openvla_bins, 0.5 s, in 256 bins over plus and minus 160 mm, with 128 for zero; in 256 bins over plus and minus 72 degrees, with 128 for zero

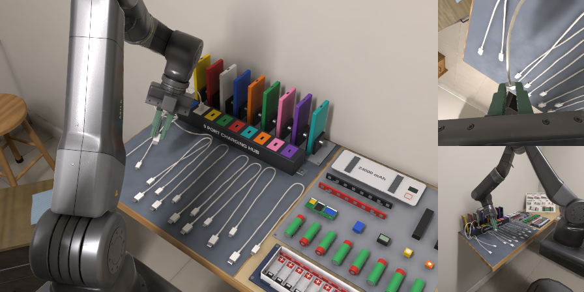R -156 -33 1114, -34 88 33, 94 29 19, 15. Base. Camera 836, -2 -74 -67

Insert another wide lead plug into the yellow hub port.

181 87 153 186 91 100 0 128 128 128
